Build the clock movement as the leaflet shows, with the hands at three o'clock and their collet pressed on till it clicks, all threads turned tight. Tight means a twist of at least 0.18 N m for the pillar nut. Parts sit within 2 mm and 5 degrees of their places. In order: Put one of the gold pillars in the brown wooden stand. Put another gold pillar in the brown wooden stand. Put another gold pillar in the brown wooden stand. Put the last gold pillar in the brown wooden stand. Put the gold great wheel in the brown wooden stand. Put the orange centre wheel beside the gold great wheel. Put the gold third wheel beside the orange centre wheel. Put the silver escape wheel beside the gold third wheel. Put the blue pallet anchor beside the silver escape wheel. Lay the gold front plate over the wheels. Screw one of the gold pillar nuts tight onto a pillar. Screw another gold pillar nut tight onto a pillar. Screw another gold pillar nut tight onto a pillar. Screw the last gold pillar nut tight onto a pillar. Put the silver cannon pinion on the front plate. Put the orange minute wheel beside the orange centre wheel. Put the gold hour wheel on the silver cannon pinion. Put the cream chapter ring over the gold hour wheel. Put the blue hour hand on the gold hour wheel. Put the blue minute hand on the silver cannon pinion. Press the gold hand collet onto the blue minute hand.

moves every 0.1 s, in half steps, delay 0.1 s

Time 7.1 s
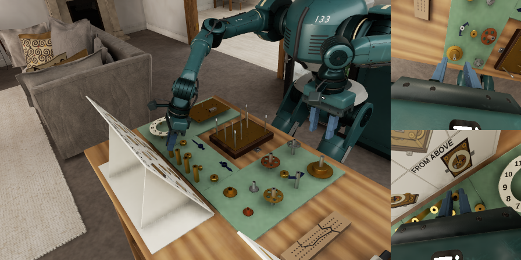C534 R458645441465593491474500597014e501573515 L567615407500600500443500582038e641555394

R500454500
R515442506500496500500e493450521
R542436520500488498500e482432544
R566438533500482498500e478424562
R579446541500480498500e484426564
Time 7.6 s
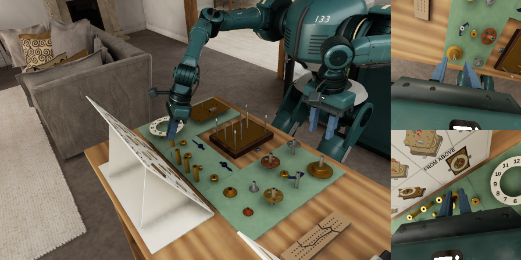C534 R462633442466593489470500595014e499563520 L567615406500600500443500582038e641555394

R587454544502478498500
R591460544502478498500
R593466544500480500500
R593472546500480500500
R583482541500480500500
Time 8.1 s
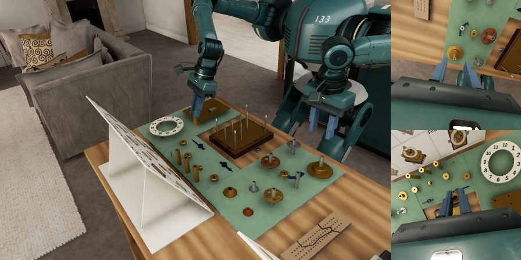C534 R484621453468593483453500588014e497546535 L567615407500600500443500582038e641555394

R566500533500484498500
R542510520500490498500
hold
R504500501
hold
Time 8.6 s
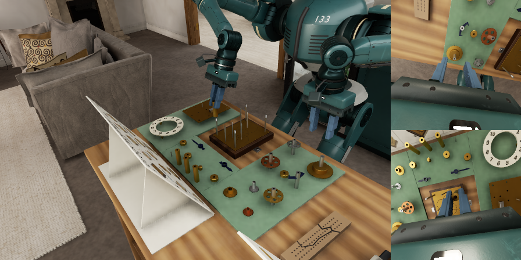C534 R499620461471593479443501582014e497542541 L567615407500600500443500582038e641555394

hold
hold
hold
R502502498
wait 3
R500502502
R500508502
